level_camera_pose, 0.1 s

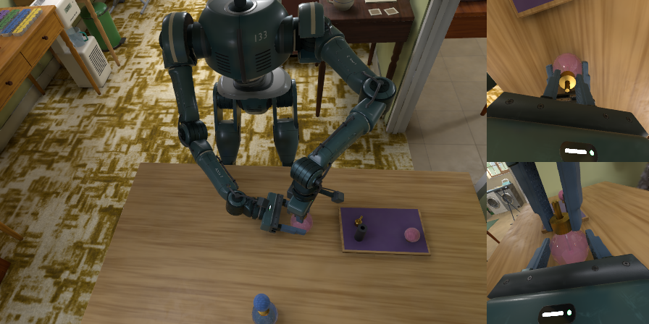R 78 915 448, 95 21 -23, -23 -1 -97, 66. L 76 871 448, -1 100 -1, -54 -1 -84, 29. Base. Camera 956, -9 80 60, 99 11 0
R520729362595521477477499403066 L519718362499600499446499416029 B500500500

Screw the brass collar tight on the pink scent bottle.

R520729362595520477477500403056 L519718362499600499436499423044
